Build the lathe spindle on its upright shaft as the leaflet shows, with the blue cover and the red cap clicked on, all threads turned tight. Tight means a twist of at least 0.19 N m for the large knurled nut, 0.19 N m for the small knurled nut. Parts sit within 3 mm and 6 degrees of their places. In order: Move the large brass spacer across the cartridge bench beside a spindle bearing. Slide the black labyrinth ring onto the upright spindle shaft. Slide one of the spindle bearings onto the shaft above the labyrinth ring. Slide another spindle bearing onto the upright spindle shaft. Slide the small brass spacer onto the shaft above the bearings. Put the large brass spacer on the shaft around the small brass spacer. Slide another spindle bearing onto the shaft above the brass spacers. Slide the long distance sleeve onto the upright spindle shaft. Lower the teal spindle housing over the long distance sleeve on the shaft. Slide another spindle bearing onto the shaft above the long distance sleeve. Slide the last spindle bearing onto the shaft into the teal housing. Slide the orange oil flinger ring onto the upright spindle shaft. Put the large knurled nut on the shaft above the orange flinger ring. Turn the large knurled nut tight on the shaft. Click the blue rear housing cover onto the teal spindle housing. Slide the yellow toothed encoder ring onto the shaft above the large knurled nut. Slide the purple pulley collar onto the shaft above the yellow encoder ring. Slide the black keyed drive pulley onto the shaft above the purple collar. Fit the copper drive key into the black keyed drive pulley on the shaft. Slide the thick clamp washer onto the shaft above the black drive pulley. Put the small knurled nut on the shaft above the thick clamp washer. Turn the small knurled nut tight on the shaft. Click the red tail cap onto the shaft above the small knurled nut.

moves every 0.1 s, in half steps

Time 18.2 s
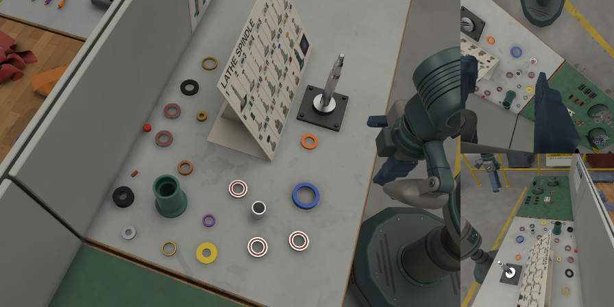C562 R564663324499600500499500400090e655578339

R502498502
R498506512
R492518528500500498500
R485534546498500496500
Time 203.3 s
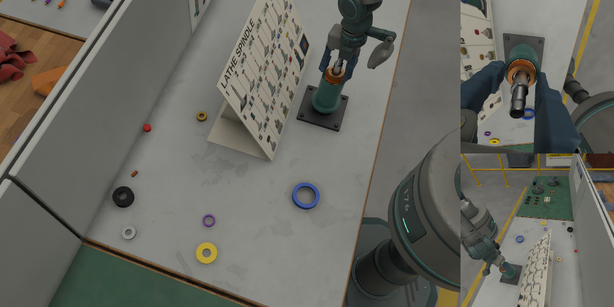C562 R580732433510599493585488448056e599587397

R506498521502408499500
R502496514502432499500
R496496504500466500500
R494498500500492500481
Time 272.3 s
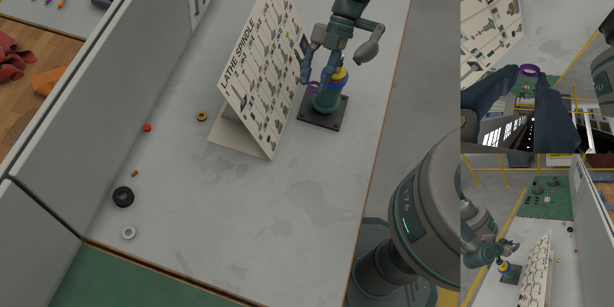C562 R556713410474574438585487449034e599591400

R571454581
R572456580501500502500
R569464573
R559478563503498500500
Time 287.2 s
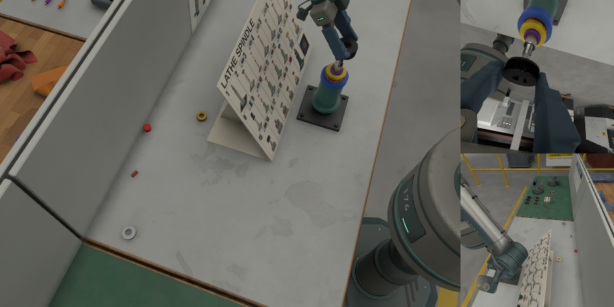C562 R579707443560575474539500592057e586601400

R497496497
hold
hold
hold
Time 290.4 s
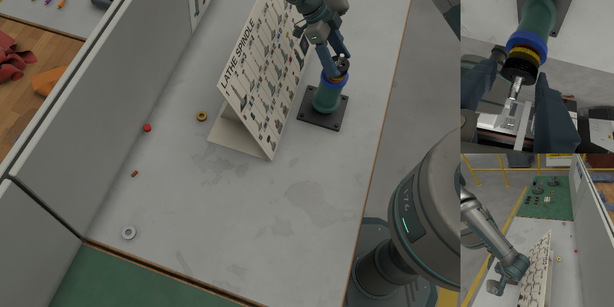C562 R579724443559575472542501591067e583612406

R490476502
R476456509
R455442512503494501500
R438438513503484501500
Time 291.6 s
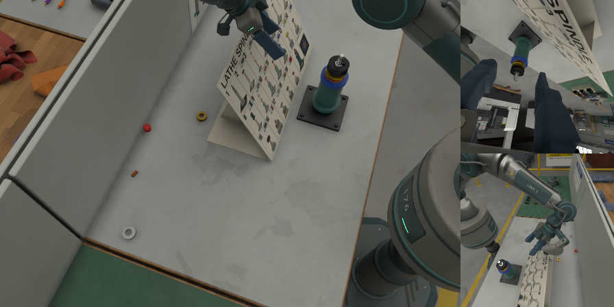C562 R523696441558578523475490596067e562609381

R387468469510452505500
R386470465509450506500
R386476463509450504500
R384484461509450503460
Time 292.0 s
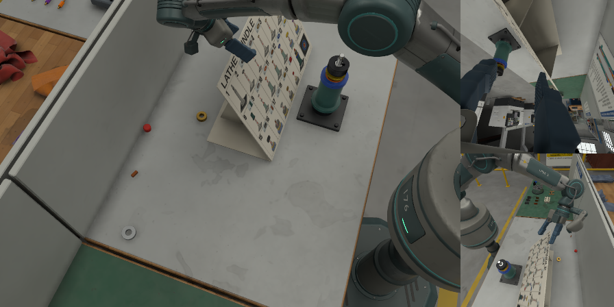C562 R498690433542577548442483579067e555611369

R384496456512448503500
R388508452513446502500
R396524448512446500500
R403544447512448501500
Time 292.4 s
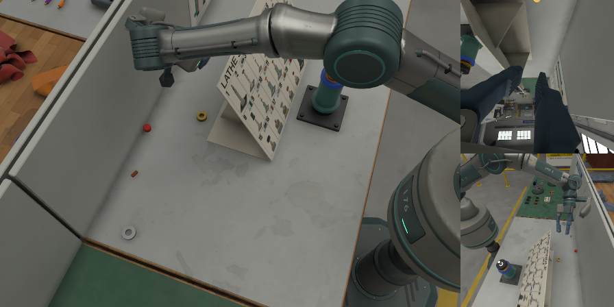C562 R473694423519572566416477549027e548616358

R414562444513450501500
R424576440511450500500
R434586441509452498500
R443592442509452499500
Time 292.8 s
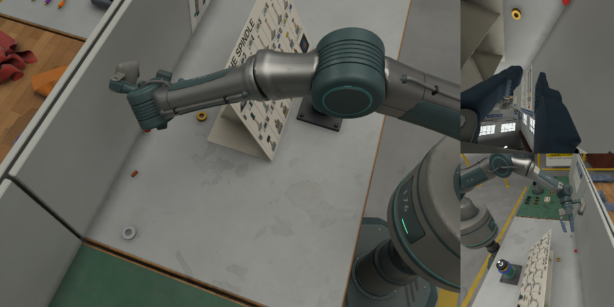C562 R456711411495566575404476514027e544623349

R450596441508454498500
R455598440506454499500
R455600440506454498500
R457602440506452498500
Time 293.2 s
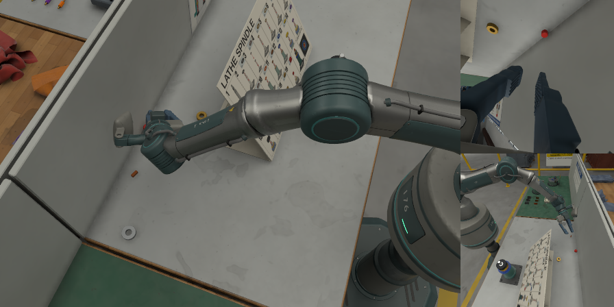C562 R445732397470562573405479479027e540633343

R454600442504452499500
R452598441502450498500
R444596442504448498500
R437592447504448500500
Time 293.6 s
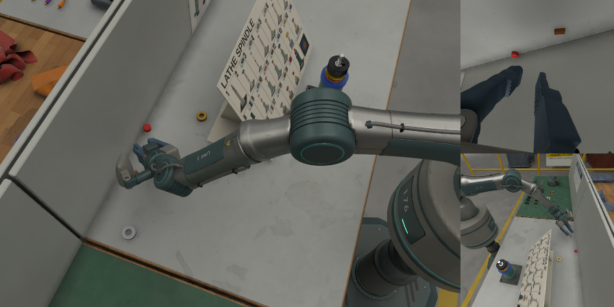C562 R432753385447560559419482445027e537648341

R439584458504454501500
R449572469504460501500
R468560482504472502500
R486546493501484503500
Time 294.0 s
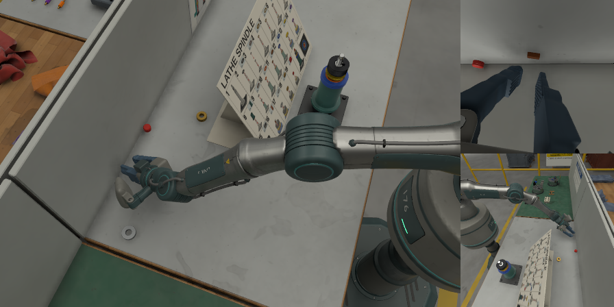C562 R421768378433559546435485426027e538668342

R498524499
R504506500499498502500
hold
R506498501
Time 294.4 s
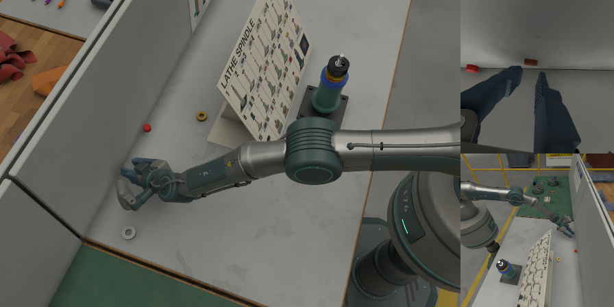C562 R421770378432558545436484424027e539673342

hold
R507504504500504500500
R510512506500506500500
R510516503500504500500
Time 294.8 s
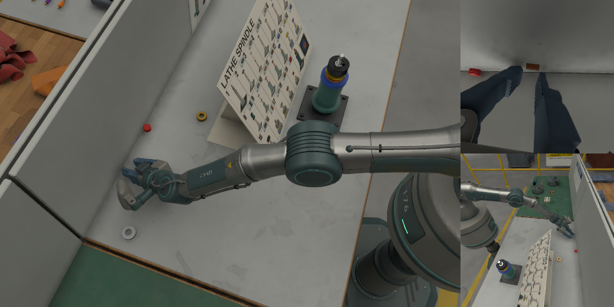C562 R421773379433558546434484426027e539676342

R507512500
R507506500
R507504499500500500496
R507506500
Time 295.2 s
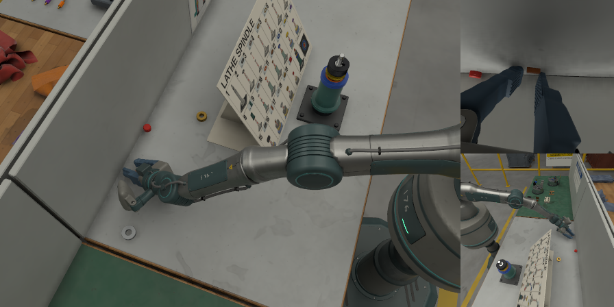C562 R422774380434558547434485426024e540679342

hold
hold
R505504496497500501494
R505506496
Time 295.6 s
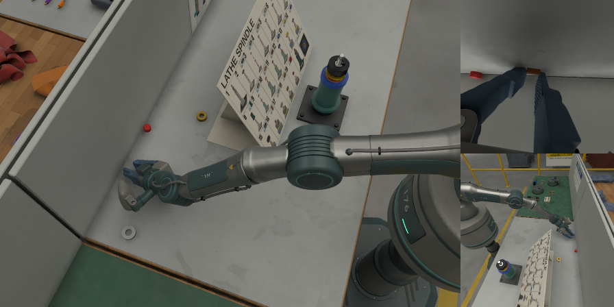C562 R422774380434558547434485427021e540679342

hold
hold
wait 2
R505482499
R509458500499500497500
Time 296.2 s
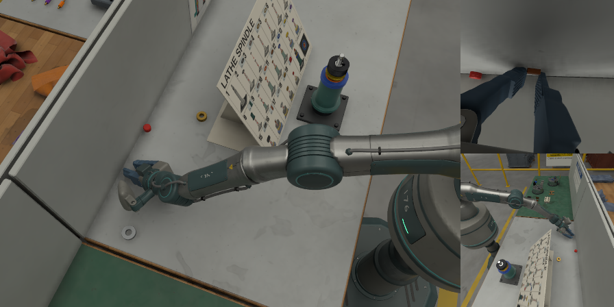C562 R422774379434559547434484427020e539677342

R521436512497502489500
R537434524493506480500
R541428536492506476500
R541422543493504475500
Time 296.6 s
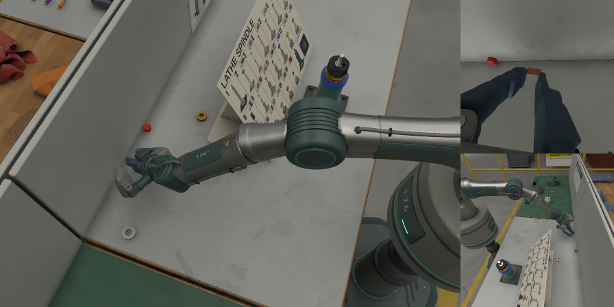C562 R426762383441566547431489428020e538657345

R539408549493502480500
R537398553491500483500
R536392556492500485500
R541394557492500488500
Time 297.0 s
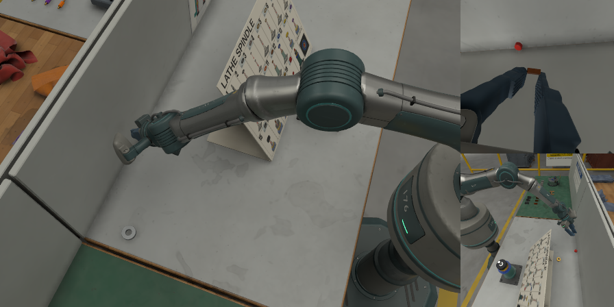C562 R434740395452577542429495429020e541635352

R549398551491498489500
R556398548491498489500
R569402543490496491500
R578408537487494491500
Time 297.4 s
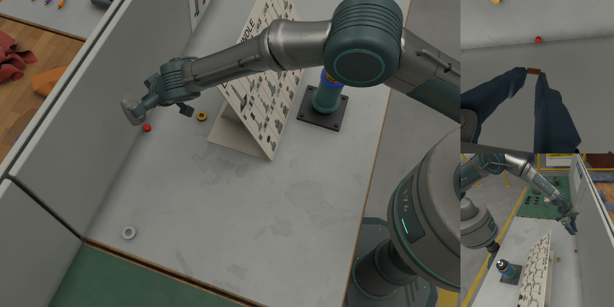C562 R444721405456582537430495428020e550613360

R589416528487494491500
R597424520486494492500
R604430514486492495500
R608436510486492495500
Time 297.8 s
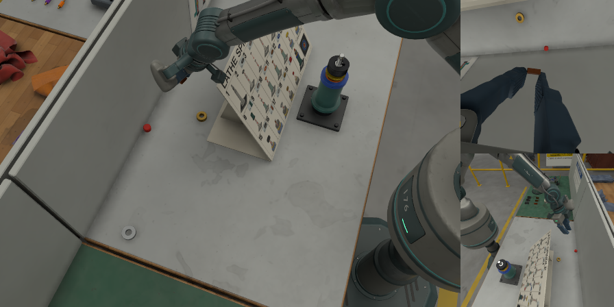C562 R466702411459587525434491425020e565593364

R613442504486492495500
R615448501486490497500
R617454501489490500500
R619460504490490501500
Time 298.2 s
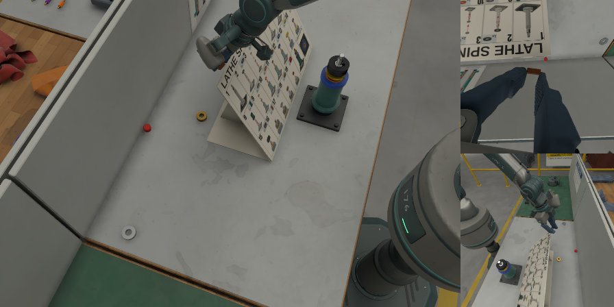C562 R490692412458590515440484422020e583577365

R613468507491488503500
R607476514493488504500
R598484520497486506500
R592490527498486507500
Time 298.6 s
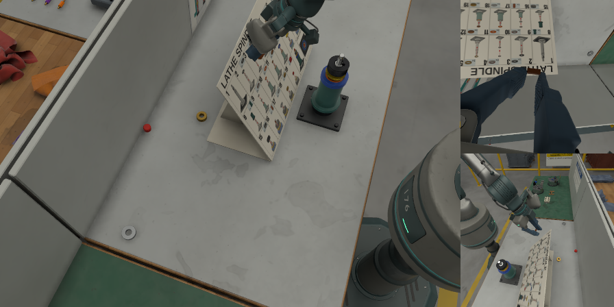C562 R513687415453588507448479417020e599568366

R586496528499486508500
R583502530502486509500
R578506529503486510500
R577508526504486512500
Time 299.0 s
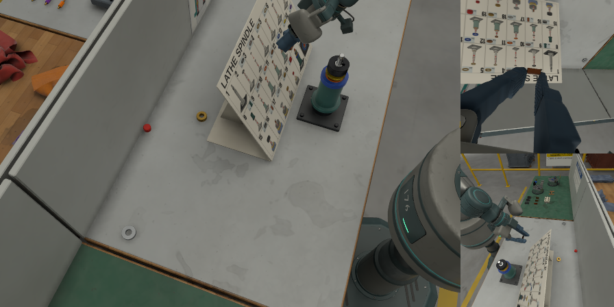C562 R529687421447585503457476413020e608566369

R575512526506488515500
R575516525507490517500
R576520525508490519500
R576524525511490519500
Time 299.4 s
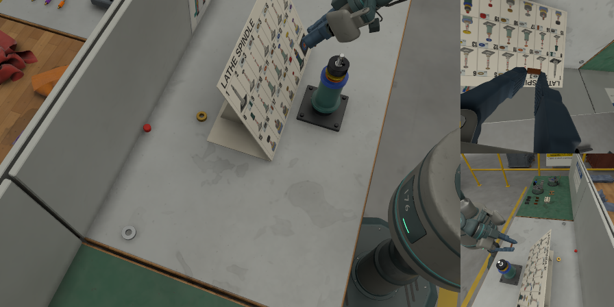C562 R547691428436577501469476408020e616567376

R577530525513490523500
R578534523514490524500
R571538521514492522500
R560542517513496520500
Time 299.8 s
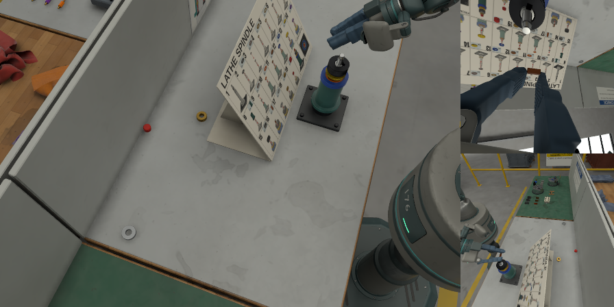C562 R563699434423564503479480404020e624573390

R540544508509498515500
R524540502507498508500
R511522498
R505506497
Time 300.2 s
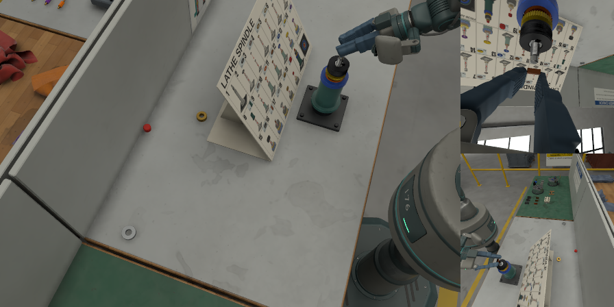C562 R569707435419558505482484403020e627581401

hold
hold
R503502498
R503508498
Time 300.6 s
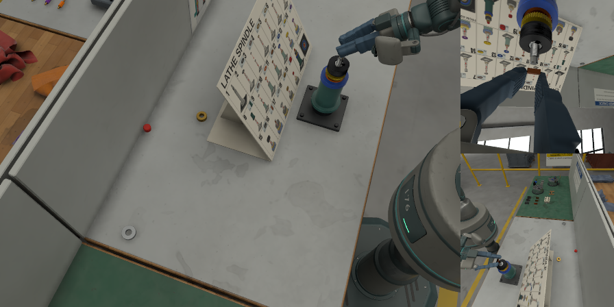C562 R569707435419558505482484403020e627581401

R503510498
R503508498
R503504498
R501502497500500500507
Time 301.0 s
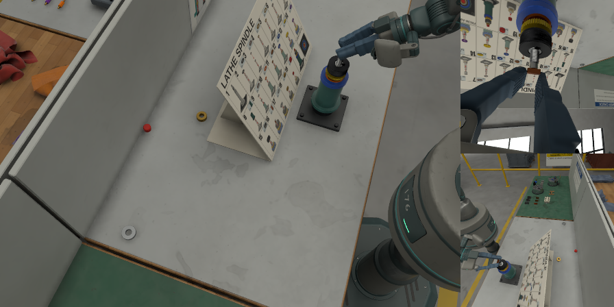C562 R569710435419558505482484403020e627583403

hold
hold
hold
hold
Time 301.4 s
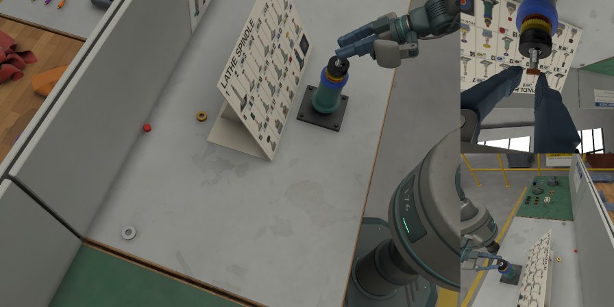C562 R569710435419559505482484403027e627583403

R504496495
R503496494
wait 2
R501498497
hold
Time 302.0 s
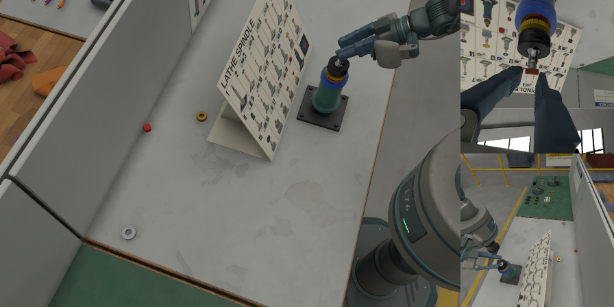C562 R569710435419559505482484403027e627583403

R502494496
R503474498
R502454499502498499500
R501446497502492487500
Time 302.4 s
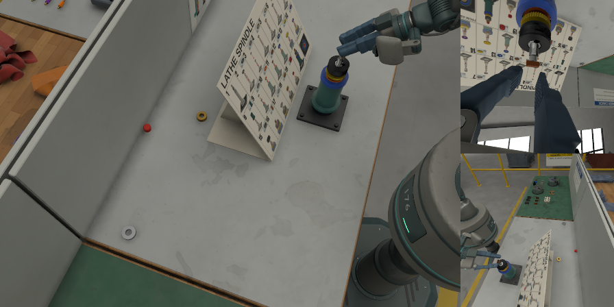C562 R569705435419559505482484403027e627579399

R499450498506484474500
R501464502511478463500
R504478505514476457500
R506486507516476455500
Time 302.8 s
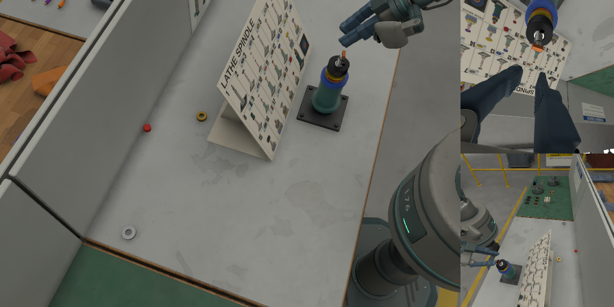C562 R569698435433574499492492401027e624570385

R507488505516476455500
R506490502516476459500
R506492502517478460500
R508494501517480463500
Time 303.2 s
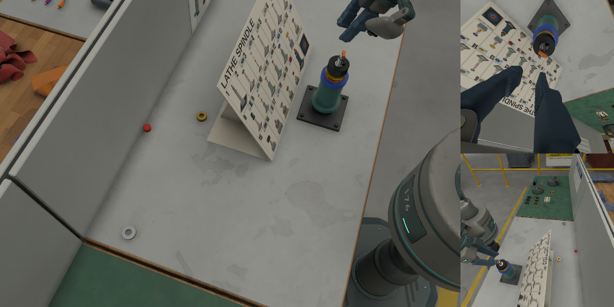C562 R570696436460592500509504401027e619567378

R508494501517480464500
R508496502519480465500
R508496502521480466500
R508498502521480464500
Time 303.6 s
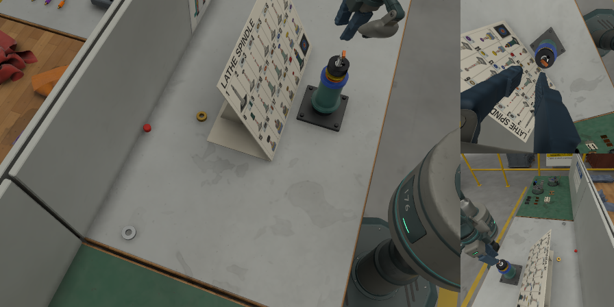C562 R571696437485598509526513404027e614566373

R508498503520480465489
R507498503523480464500
R509496504525480463500
R507498503527478462500
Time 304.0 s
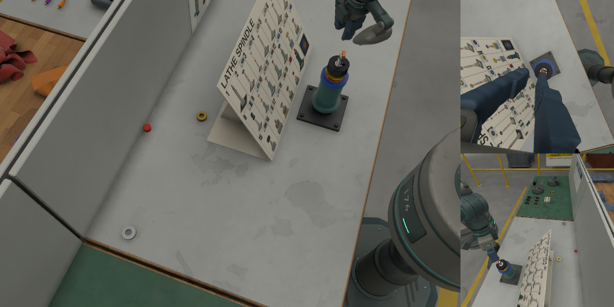C562 R572696438511596527547518414016e607567370

R507498504529478461500
R508498502532478461500
R508500503534476462500
R507500505535476464500
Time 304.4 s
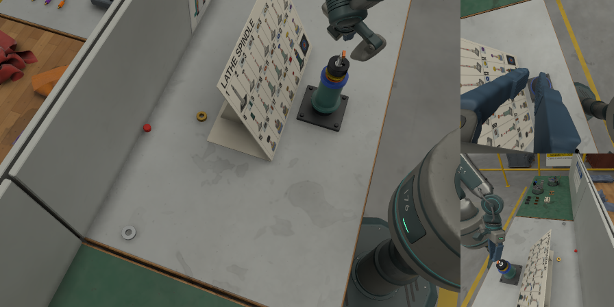C562 R573696439531581551566520428016e597570368

R506500505537476465500
R506502502538476467500
R506504500538476467500
R506504500538474467500
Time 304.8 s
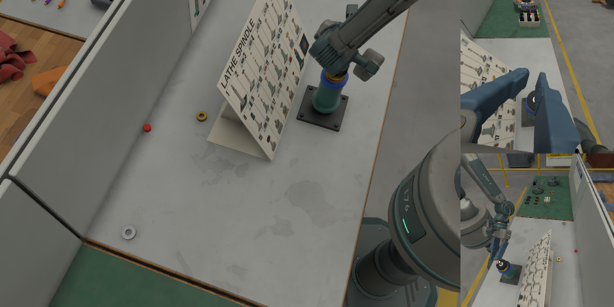C562 R574697440537554576583518447016e584577368

R506504500539474469500
R506504498539474469500
R506506495538474471500
R505508494535476473500
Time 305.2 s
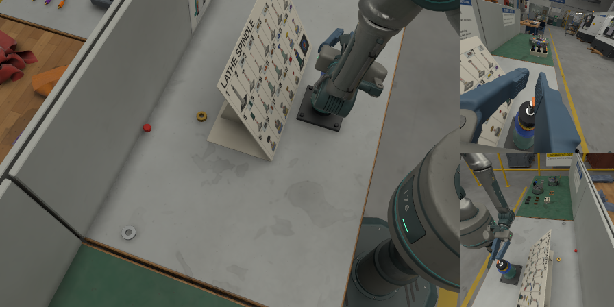C562 R575699440529522593594510469016e570592372

R505510492531480477500
R504516491522484482500
R505520491516488487500
R505514494
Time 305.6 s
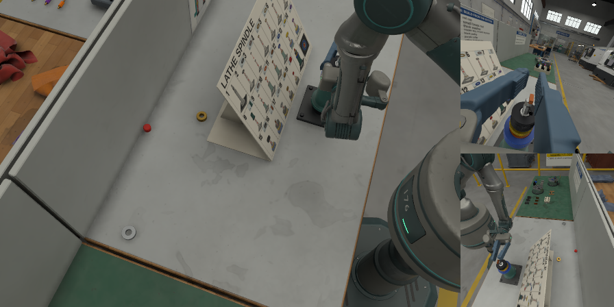C562 R575702439518501598598500482016e560608376

hold
hold
hold
R506504499
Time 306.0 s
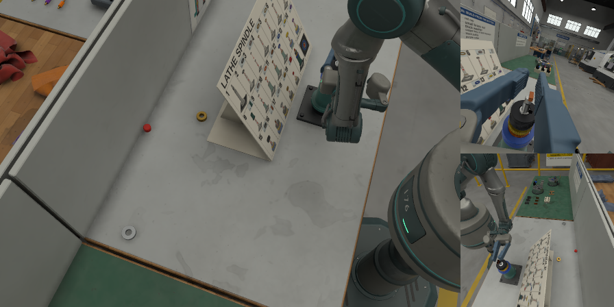C562 R575703439518500598598500482016e559609377

R510512500502502500500
R508516499
R504518497
R502514498
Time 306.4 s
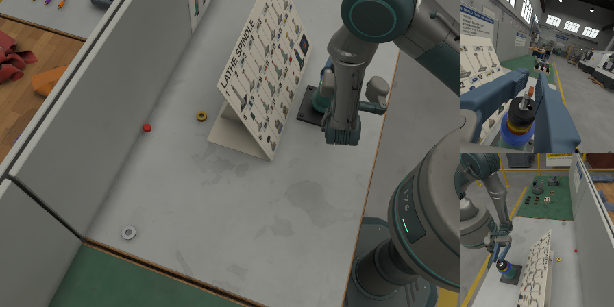C562 R576706439518499598598500482016e558614378

R502508498
R502504498
hold
hold
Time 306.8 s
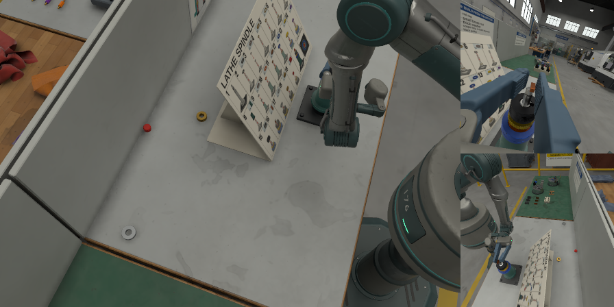C562 R576708439518499598598500482016e557616379

R502498500500500500491
hold
hold
hold
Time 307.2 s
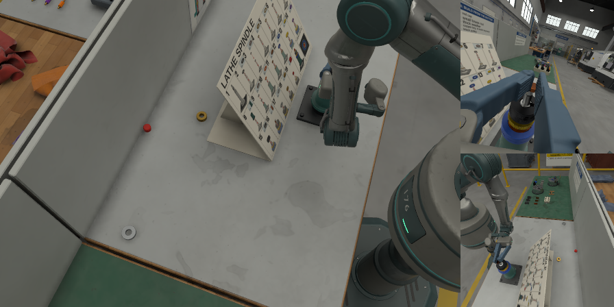C562 R576709439519500598598500481007e557616379

hold
hold
R502474498500500502497
R502454498499502504500
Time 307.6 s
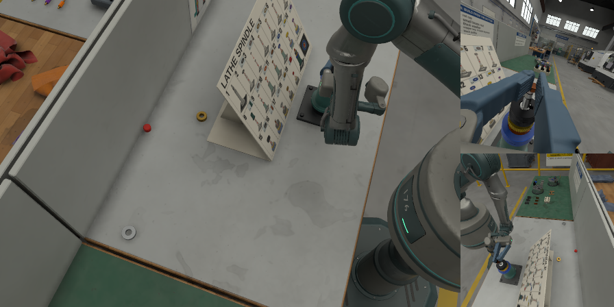C562 R576707439518500598598500482007e558614378

R506452499492512512500
R509464502485522520500
R509478501481530529500
R511490498480534533500
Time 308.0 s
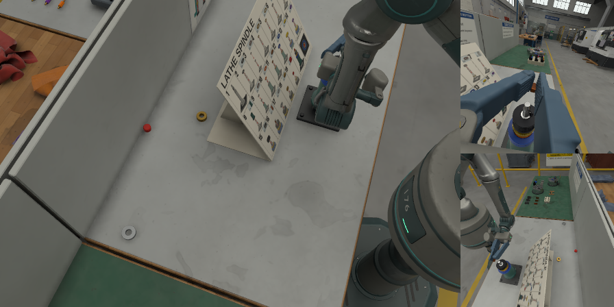C562 R577699439534515593592514464006e565598373

R507498497478534533500
R508500494478534534500
R511500493476536535500
R509502494477534535500
